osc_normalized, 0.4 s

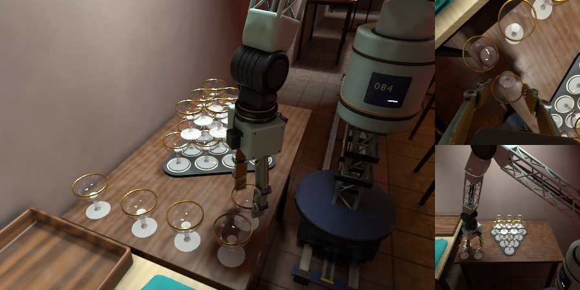R 724 -310 102, 0 0 -100, -71 -71 0, 91. Base. Camera 1268 -163 647, -75 -33 -57, -40 92 0

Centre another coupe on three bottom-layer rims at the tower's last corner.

[0.000, 0.000, 0.017, 0.000, 0.000, 0.000, 0.14, 0.000, 0.000, 0.000]
